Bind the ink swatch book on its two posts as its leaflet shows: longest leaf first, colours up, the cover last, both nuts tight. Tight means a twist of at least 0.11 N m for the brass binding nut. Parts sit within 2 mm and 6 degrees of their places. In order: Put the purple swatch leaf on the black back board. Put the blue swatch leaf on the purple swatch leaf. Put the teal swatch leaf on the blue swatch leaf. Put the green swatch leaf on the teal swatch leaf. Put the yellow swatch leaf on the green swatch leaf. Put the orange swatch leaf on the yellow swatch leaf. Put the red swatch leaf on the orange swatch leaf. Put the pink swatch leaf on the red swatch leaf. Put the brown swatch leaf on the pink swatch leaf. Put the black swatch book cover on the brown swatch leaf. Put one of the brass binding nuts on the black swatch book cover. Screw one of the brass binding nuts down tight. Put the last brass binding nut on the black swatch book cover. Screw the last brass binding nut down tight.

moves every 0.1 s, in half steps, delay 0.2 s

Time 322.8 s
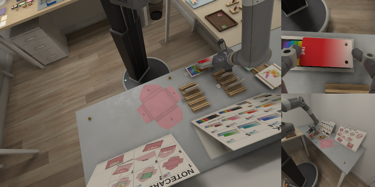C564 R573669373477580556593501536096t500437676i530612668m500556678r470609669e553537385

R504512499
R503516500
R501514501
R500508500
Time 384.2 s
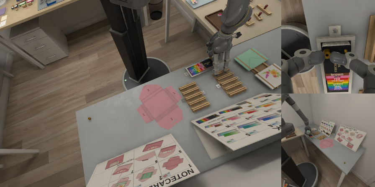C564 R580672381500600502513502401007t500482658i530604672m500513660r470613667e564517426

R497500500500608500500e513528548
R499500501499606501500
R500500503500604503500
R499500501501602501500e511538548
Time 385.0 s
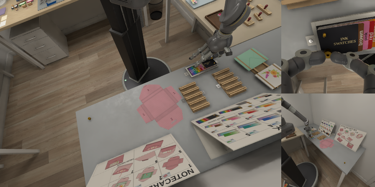C564 R579672381501600501400501495007t500483658i530604672m500514660r470613667e570530447

R501500501501598501500e502530531
R501500501501598501500
R501500501499598501500
R503502503499598501500e499538537
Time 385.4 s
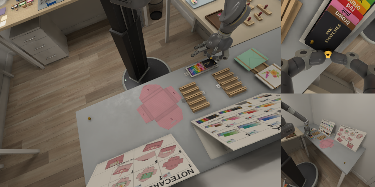C564 R579672382500600501424500565007t500483658i530604672m500514661r470613667e570536453

R501500501500570500500
R501500501500530500500
hold
hold
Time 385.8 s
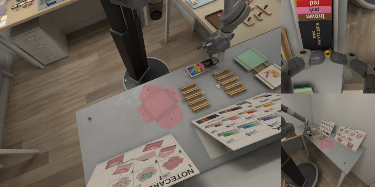C564 R580672382500600500474500597007t500483658i530604672m500513660r470613667e570543460

R500500500500494500500t500502499m500497498
R500500500500486500500t500501500m500499500e500500500
R500500500500454500500t500499500m500501500
R499500499500420500500t500497500m500503500
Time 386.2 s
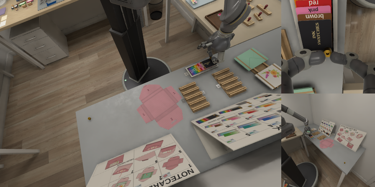C564 R580672382500600500472500596007t500483658i530604672m500513660r470613667e570543460

R497502497501404499500t500496500m500503500e501452452
R496502499501398499500t500498500i500505497m500503500r500503498e493412409
R499498499499396499500i500512492r500507494e486410405
R501496496499396499500i500516489r500506495
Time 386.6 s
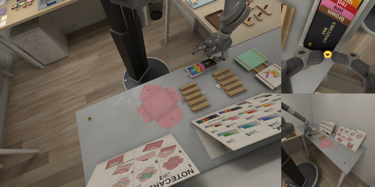C564 R579672382500600501423500563013t500480658i530604672m500516661r470613667e570537454

R500498500500398500500i500514490r500509492
R501500501501396499500i500509493r500509492
R500500497501396499500i500505496r500509492
R499498496501392499500i500502498r500507494
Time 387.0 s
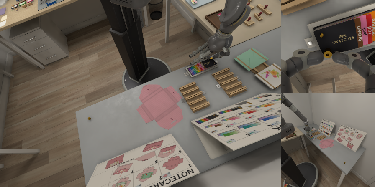C564 R579672382500600501401500488014t500480658i530621660m500517661r470617664e568523438

R501498499501388499500r500503497
R501500499499386499500r500505496
R501500499499386499500i500501499
R500500500501386499500
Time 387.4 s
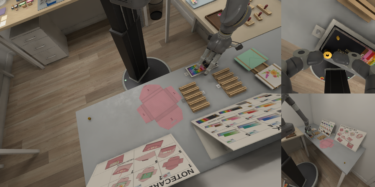C564 R580672381500600501443501418014t500480658i530624658m500517661r470621660e564517427

R500500500501388499500
R500500500501388499500e482488459
R501498501500386500500
R501500501500386500500
